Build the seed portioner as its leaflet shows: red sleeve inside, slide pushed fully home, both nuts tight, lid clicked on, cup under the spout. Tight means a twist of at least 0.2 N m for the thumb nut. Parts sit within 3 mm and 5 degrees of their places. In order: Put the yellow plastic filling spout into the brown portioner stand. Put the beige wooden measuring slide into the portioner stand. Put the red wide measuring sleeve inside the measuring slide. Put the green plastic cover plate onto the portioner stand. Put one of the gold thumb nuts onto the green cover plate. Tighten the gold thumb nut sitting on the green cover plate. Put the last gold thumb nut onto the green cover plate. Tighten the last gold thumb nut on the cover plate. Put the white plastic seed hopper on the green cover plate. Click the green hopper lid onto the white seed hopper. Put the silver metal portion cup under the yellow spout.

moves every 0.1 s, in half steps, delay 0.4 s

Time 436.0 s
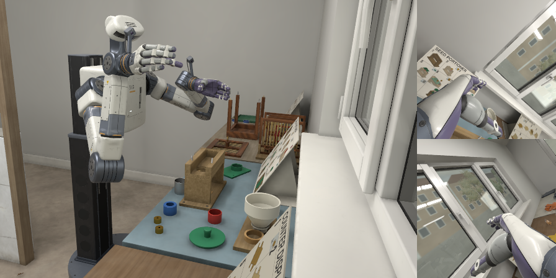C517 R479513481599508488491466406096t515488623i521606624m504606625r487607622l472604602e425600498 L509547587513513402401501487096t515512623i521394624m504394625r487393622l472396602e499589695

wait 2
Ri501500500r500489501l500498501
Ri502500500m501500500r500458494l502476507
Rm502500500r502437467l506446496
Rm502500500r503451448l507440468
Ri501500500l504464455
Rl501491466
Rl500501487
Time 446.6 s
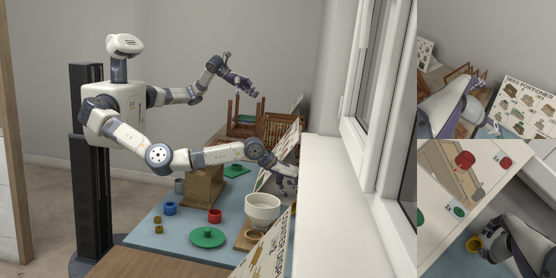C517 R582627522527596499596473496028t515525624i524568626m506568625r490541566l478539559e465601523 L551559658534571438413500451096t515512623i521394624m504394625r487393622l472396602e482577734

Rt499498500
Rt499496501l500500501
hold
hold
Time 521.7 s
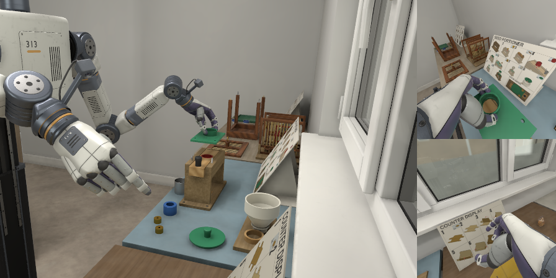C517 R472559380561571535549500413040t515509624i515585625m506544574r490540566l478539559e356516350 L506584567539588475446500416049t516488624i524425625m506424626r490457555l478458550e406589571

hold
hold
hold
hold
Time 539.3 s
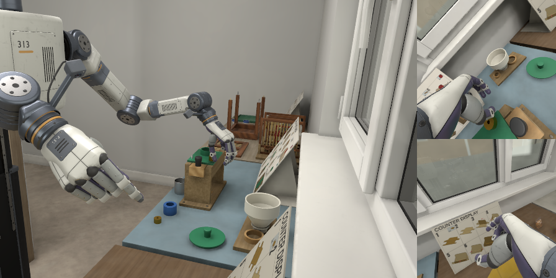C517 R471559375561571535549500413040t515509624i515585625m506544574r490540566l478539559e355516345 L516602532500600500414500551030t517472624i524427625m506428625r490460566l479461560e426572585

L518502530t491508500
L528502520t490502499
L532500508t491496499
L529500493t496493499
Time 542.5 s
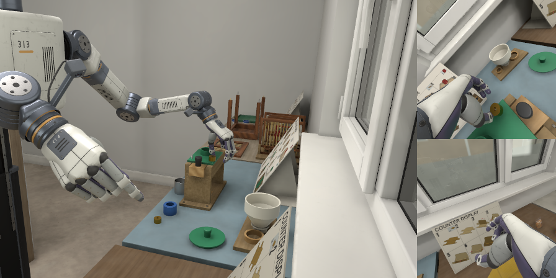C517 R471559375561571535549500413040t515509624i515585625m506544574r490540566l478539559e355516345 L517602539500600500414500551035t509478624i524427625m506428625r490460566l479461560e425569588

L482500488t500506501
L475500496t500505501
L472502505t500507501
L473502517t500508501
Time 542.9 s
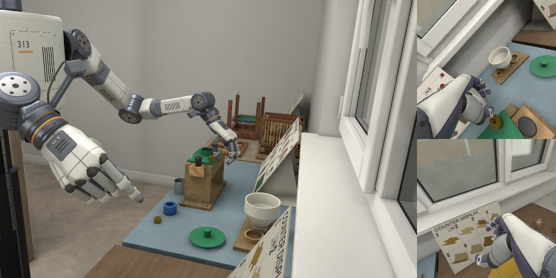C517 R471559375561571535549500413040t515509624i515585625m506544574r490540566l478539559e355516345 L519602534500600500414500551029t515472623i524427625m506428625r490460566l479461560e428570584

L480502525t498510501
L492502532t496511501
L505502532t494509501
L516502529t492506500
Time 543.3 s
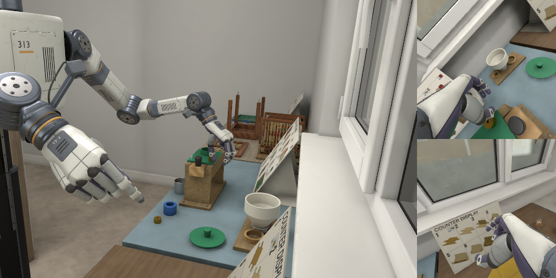C517 R471559375561571535549500413040t515509624i515585625m506544574r490540566l478539559e355516345 L515602533500600500414500551029t517472623i524427625m506428625r490460566l479461560e425571586

L525500518t492500500
L531498505t494496500
L529498493t498493500
L525500484t501491499
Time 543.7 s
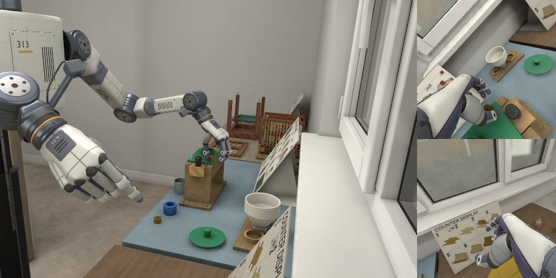C517 R471559375561571535549500413040t515509624i515585625m506544574r490540566l478539559e355516345 L512602537500600500414500551041t520484625i524427625m506428625r490460566l479461560e422570589

L515500476t503491499
L506500472t505493499
L495500472t507495500
L484502478t507498501
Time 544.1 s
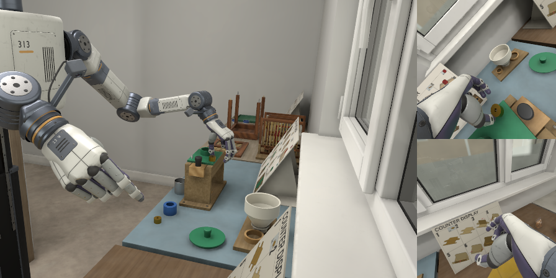C517 R471559375561571535549500413040t515509624i515585625m506544574r490540566l478539559e355516345 L517602539500600500414500551043t509486625i524427625m506428625r490460566l479461560e425569588

L477502488t506500501
L472500497t504502501
L473500508t502504501
L477500517t500505500
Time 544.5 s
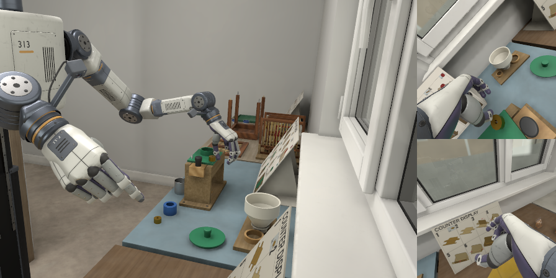C517 R471559375561571535549500413040t515509624i515585625m506544574r490540566l478539559e355516345 L519602534500600500414500552033t511476623i524427625m506428625r490460566l479461560e428570585

L483502523t498506500
L494502528t496507500
L505500530t494507501
L514500528t492506501
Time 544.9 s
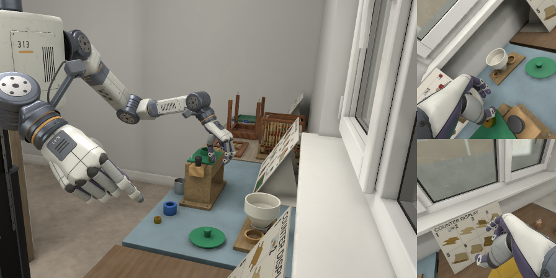C517 R471559375561571535549500413040t515509624i515585625m506544574r490540566l478539559e355516345 L514602533500600500414500551031t519474624i524427625m506428625r490460566l479461560e425571586

L524502522t490503500
L533502511t489498499
L534500496t491493499
L530498482t495490499
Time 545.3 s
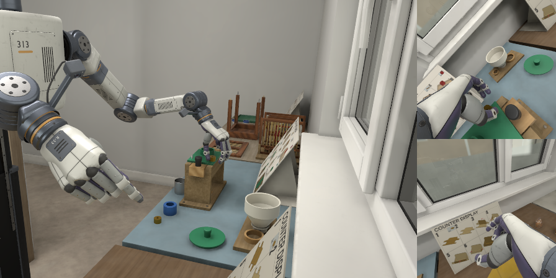C517 R471559375561571535549500413040t515509624i515585625m506544574r490540566l478539559e355516345 L512602536500600500414500551037t523480624i524427625m506428625r490460566l479461560e422570589

L520498475t500490499
L508498472t504492500
L495500475t505495500
L485500481t506498500
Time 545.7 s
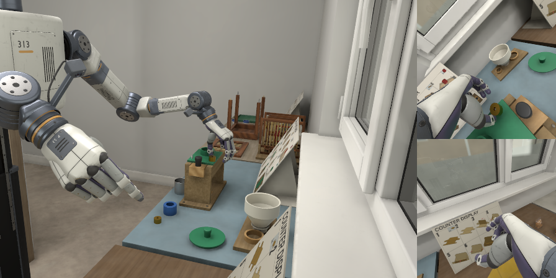C517 R471559375561571535549500413040t515509624i515585625m506544574r490540566l478539559e355516345 L517602539500600500414500551044t510486624i524427625m506428625r490460566l479461560e425569588

L477500488t505500500
L474500498t504502501
L474502506t504505501e476506510
L475500516t502507502
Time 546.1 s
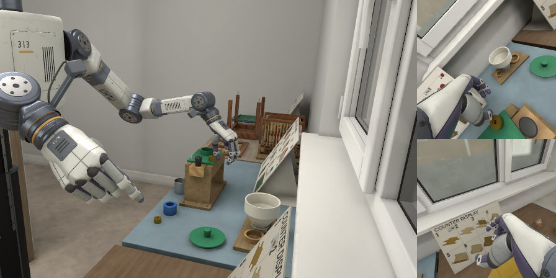C517 R471559375561571535549500413040t515509624i515585625m506544574r490540566l478539559e355516345 L519602534500600500414500551032t510475624i524427625m506428625r490460566l479461560e428570585

L481502524t500509502
L493502530t497510502
L501502528t495509501
L506502519t492507500
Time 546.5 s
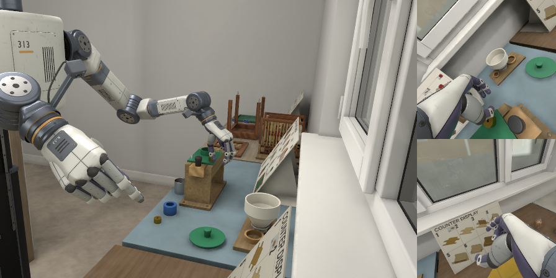C517 R471559375561571535549500413040t515509624i515585625m506544574r490540566l478539559e355516345 L515602533500600500414500551028t517471623i524427625m506428625r490460566l479461560e425571586

Lt491503499
L504500505t492499499
Lt493496499
L504498502t496494499
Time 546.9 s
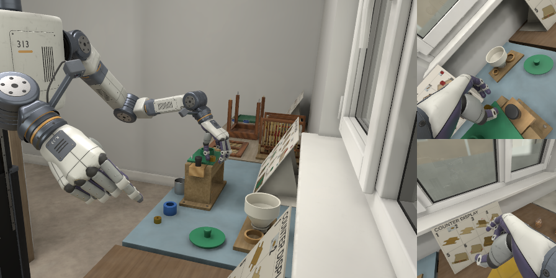C517 R471559375561571535549500413040t515509624i515585625m506544574r490540566l478539559e355516345 L512602537500600500414500551038t522480625i524427625m506428625r490460566l479461560e422570589

L511500506t498493499
L519500510t499492499
L528500508t500491499
L530498498t501489499
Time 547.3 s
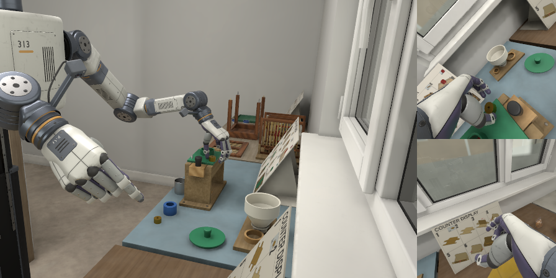C517 R471559375561571535549500413040t515509624i515585625m506544574r490540566l478539559e355516345 L512602538500600500414500551043t513486625i524427625m506428625r490460566l479461560e421570589

L530498487t502489499
L523498478t504489499
L513500471t506491500
L502500471t505497500
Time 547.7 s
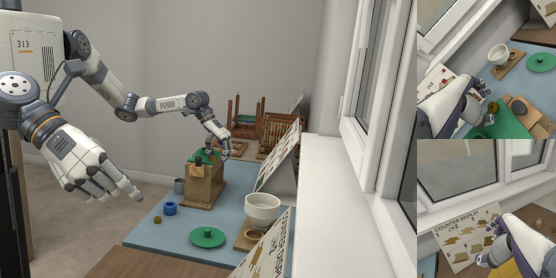C517 R471559375561571535549500413040t515509624i515585625m506544574r490540566l478539559e355516345 L515602540500600500414500551042t511485624i524427625m506428625r490460566l479461560e423569589

L489500478t502503501
L483500484t500506501
L478500495
L472502501t499505501
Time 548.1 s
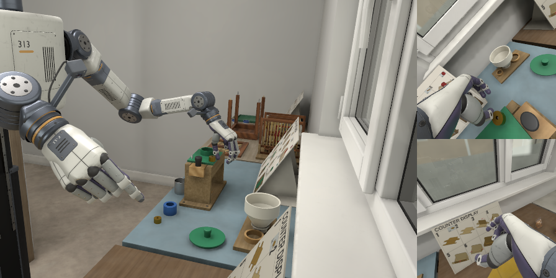C517 R471559375561571535549500413040t515509624i515585625m506544574r490540566l478539559e355516345 L519602536500600500414500551031t514473623i524427625m506428625r490460566l479461560e427570585

L473502513t500507501
L475502521t499509501
L487502529t497511501
L498502533t495511501
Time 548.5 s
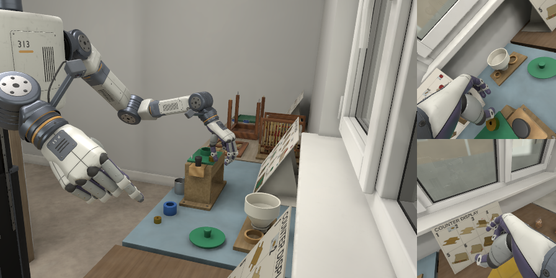C517 R471559375561571535549500413040t515509624i515585625m506544574r490540566l478539559e355516345 L517602533500600500414500551031t515474624i524427625m506428625r490460566l479461560e426571585

L512502529t493508500
L521502525t491504499
L529500513t492498499
L531498501t494494499
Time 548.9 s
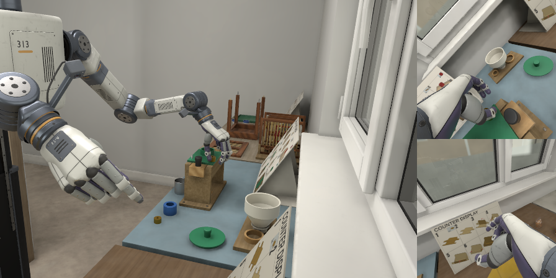C517 R471559375561571535549500413040t515509624i515585625m506544574r490540566l478539559e355516345 L512602535500600500414500551034t520476624i524427625m506428625r490460566l479461560e422571588

L527498487t498492500
L520500479t501491500
L511500474t504492500
L502500474t507493500
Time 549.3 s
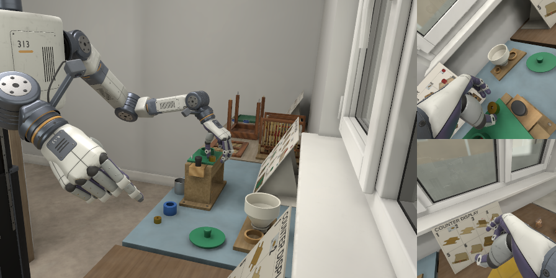C517 R471559375561571535549500413040t515509624i515585625m506544574r490540566l478539559e355516345 L515602540500600500414500551045t513488624i524427625m506428625r490460566l479461560e423569589

L490500476t506497500
L481500481t506500500
L474500493t504502500
L474500502
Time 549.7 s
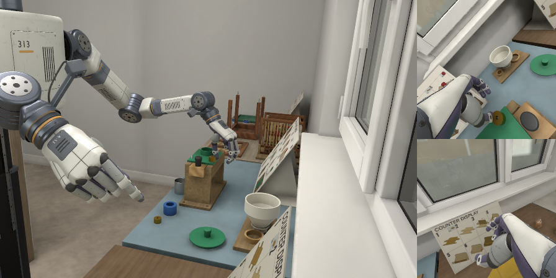C517 R471559375561571535549500413040t515509624i515585625m506544574r490540566l478539559e355516345 L519602536500600500414500552036t509479624i524427625m506428625r490460566l479461560e427570585

L475502514t501504501
L480502521t499506501
L488502527t498507502
L497502530t495508502
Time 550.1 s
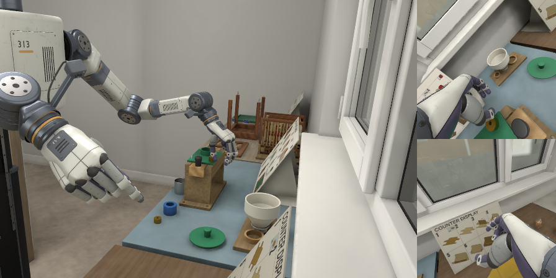C517 R471559375561571535549500413040t515509624i515585625m506544574r490540566l478539559e355516345 L516602532500600500414500551031t516474623i524427625m506428625r490460566l479461560e426571585

L503502524t493507501
Lt491504500
Lt490501499
Lt492498499
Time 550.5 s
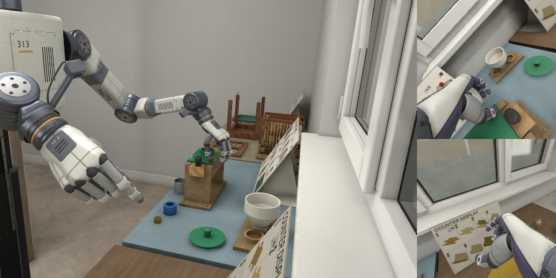C517 R471559375561571535549500413040t515509624i515585625m506544574r490540566l478539559e355516345 L512602535500600500414500551032t521475624i524427625m506428625r490460566l479461560e422570588

Lt494495499
Lt495493499
L504498505t497492499
L511498508t498491499
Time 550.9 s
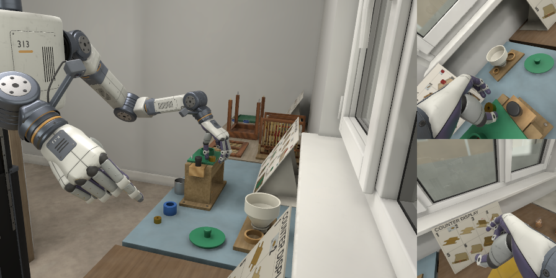C517 R471559375561571535549500413040t515509624i515585625m506544574r490540566l478539559e355516345 L512602538500600500414500551042t517485625i524427625m506428625r490460566l479461560e422570590

L521498511t499490499
L530498507t499489498
L533498497t500488498
L531498485t502488498
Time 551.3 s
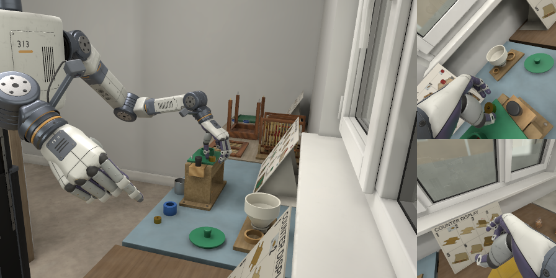C517 R471559375561571535549500413040t515509624i515585625m506544574r490540566l478539559e355516345 L512602538500600500414500551042t513485625i524427625m506428625r490460566l479461560e422570590

L522498476t505490499
L511498472t505496500
L502500476t504501501
L490500481t502505501
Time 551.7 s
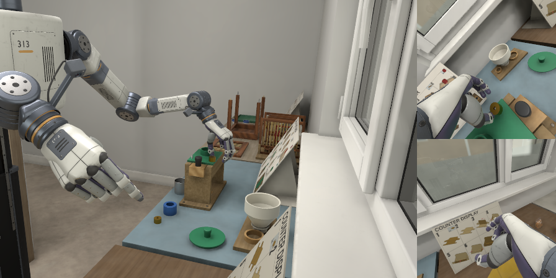C517 R471559375561571535549500413040t515509624i515585625m506544574r490540566l478539559e355516345 L516602540500600500414500551038t509481624i524427625m506428625r490460566l479461560e424569588

L482500486t500506501
L476500494
L475502500t500505501
L480502503t500507501
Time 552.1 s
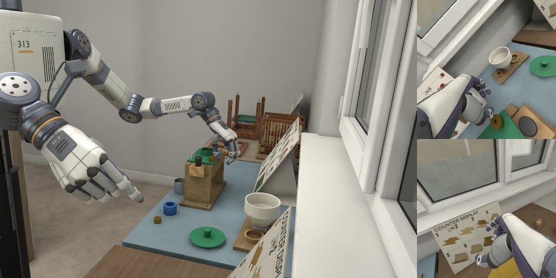C517 R471559375561571535549500413040t515509624i515585625m506544574r490540566l478539559e355516345 L519602535500600500414500551030t515473623i524427625m506428625r490460566l479461560e428570585

Lt500509501
L497502505t499509501
Lt498509501
Lt497508501
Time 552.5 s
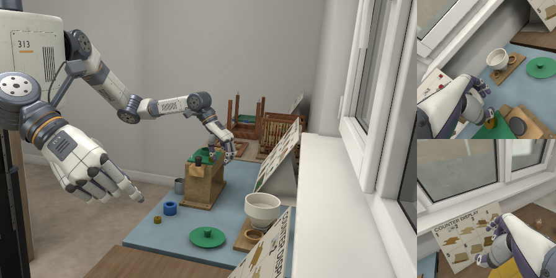C517 R471559375561571535549500413040t515509624i515585625m506544574r490540566l478539559e355516345 L515602532500600500414500551030t515473623i524427625m506428625r490460566l479461560e425571586

L500498504500498500500t497504501i500501500
L499484506500492500500t498496500i499503500m500501500r500500499l500500499
L497468510500482500500t498491498i499505499m500504499r500500497l501500497
L492468516500452500500t497501500i500501500m500500501r500500501l501500500
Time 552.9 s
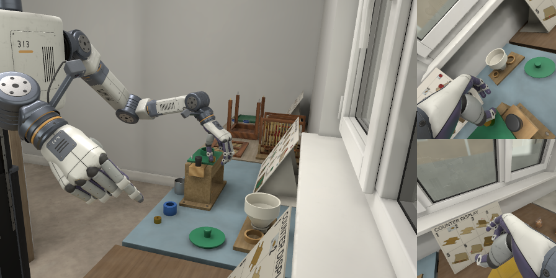C517 R471559375561571535549500413040t515509624i515585625m506544574r490540566l478539559e355516345 L514602533500600500414500551034t518477624i524427625m506428625r490460566l479461560e425571586

L487482520500422500500i500498500m500499501r500500501l500500501e481532472
L483496523500406500500t499505501
L483500523500404500500i500499500
L485508519500416500500
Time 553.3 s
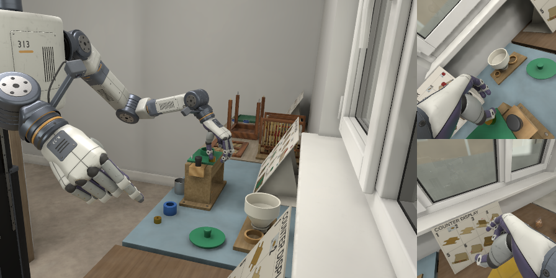C517 R471559375561571535549500413040t515509624i515585625m506544574r490540566l478539559e355516345 L514599533500600500411500546029t516474624i523430625m506430625r490460565l479461559e425570587

L488516514502434501500
L494526508502460501500
L498528504
L499522502502496501500
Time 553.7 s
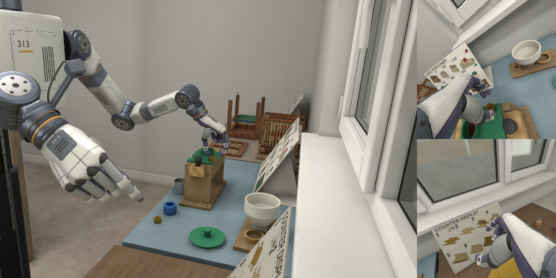C517 R471559375561571535549500413040t515509624i515585625m506544574r490540566l478539559e355516345 L511597538500600499401500490034t515478625i523429625m506429625r490460566l479461559e421577579

hold
hold
hold
Lt500494500i500504500m500505500
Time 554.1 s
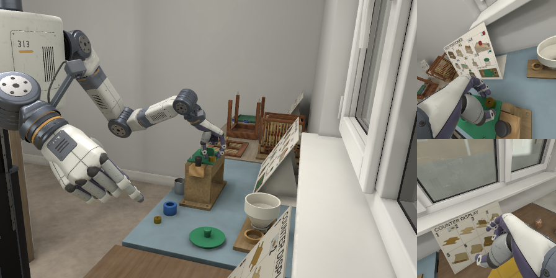C517 R471559375561571535549500413040t515509624i515585625m506544574r490540566l478539559e355516345 L509601540500600499409500459034t515478625i523429625m506429625r490460566l479461559e420582572

hold
Lt500494500i500504500m500506500
Lt500495500i500504500m500505500
Lt500495500i500504500m500505500
Lt500500499i500504500m500501499
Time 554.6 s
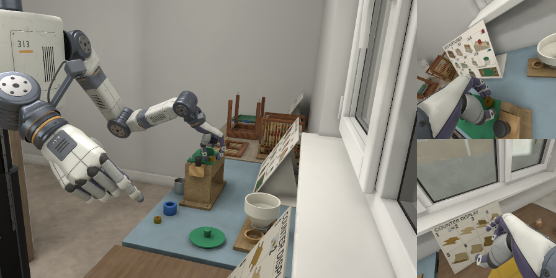C517 R471559375561571535549500413040t515509624i515585625m506544574r490540566l478539559e355516345 L509602540500600500409500459029t515475625i523431625m506431626r490460566l479461559e420582572

Lt501493498i500502499m500504498
Lt502480494i499507498m500509496r500499498l500499498
L501500498t503470489i498512496m499514494r500500497l501500497
Lr500500497l501499497
Li498512496m500514494r500500497l501499497
Lt504470487i498514495m500515493r500500497
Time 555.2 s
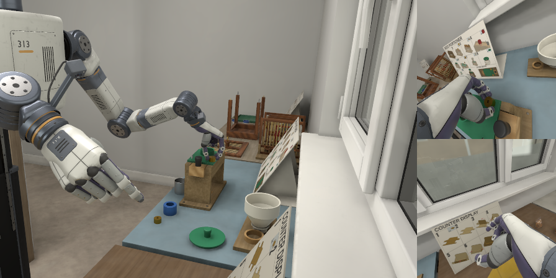C517 R471559375561571535549500413040t515509624i515585625m506544574r490540566l478539559e355516345 L509602540500600500409500459020t515471624i524435625m506436625r490460566l479461559e420582572

Lt504468486m500516493r500500497l500500498
L502500501500502500500i498514495r500500497l500500498
Ll500500498
L503500499500502500500
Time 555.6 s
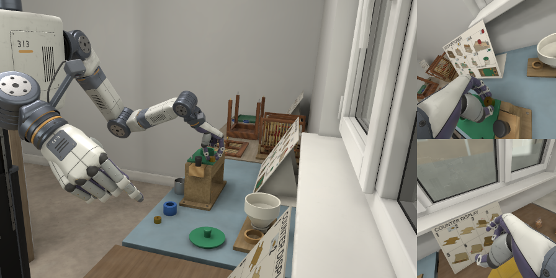C517 R471559375561571535549500413040t515509624i515585625m506544574r490540566l478539559e355516345 L509602540500600500409500459017t514469624i523436625m506437625r490460562l479460556e420582572

L503500499500514500500r500499498l500499498
L503500499500536500500
L502500501498552499500
L502500501498558499500t504468486r499499499l500499499
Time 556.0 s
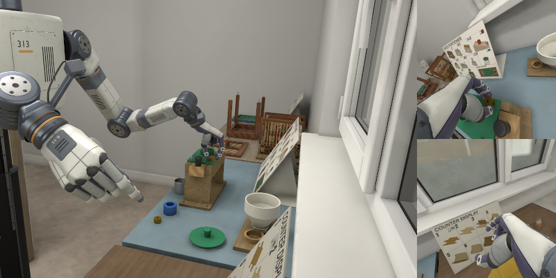C517 R471559375561571535549500413040t515509624i515585625m506544574r490540566l478539559e355516345 L509602540500600500408500460017t515469624i524436625m506437625r490460559l479460553e420582572

L503500499498560499500
L501500498500560500500
L501500498500560500500r500498500
L501500498498560499500
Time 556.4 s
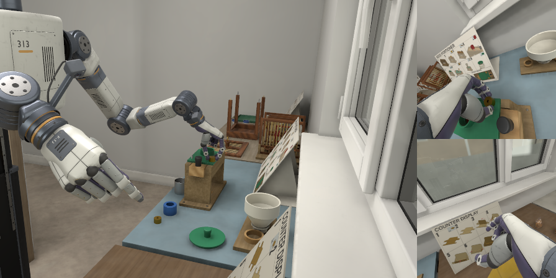C517 R471559375561571535549500413040t515509624i515585625m506544574r490540566l478539559e355516345 L509602540500600500402500479017t515469624i524437625m506437625r491459557l479459551e418579578

L501500498498560499500
L501500498498558499500
L502500496500558500500
L502500496500560500500
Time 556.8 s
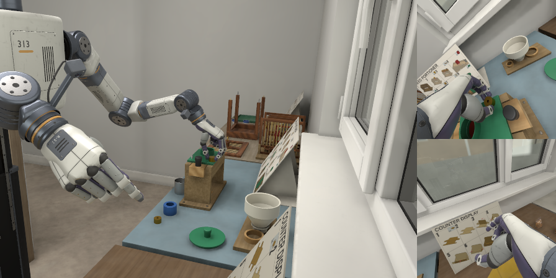C517 R471559375561571535549500413040t515509624i515585625m506544574r490540566l478539559e355516345 L509602540500600501402500520017t515469624i524437625m506437625r490458556l478458551e417573588

L502500496500560500500
L499500497500560500500
L499500497499560502500
L498500495499560502500
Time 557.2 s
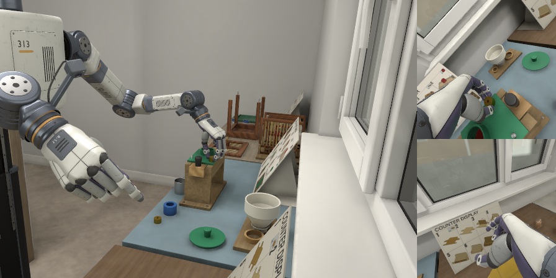C517 R471559375561571535549500413040t515509624i515585625m506544574r490540566l478539559e355516345 L509602540500600500418500557017t515469624i524437625m506437625r490457556l478458551e420566595

L498500495500560500500
L497500496500560500500t499468486m499513494
L496498495499552502500
L496498495499538502500
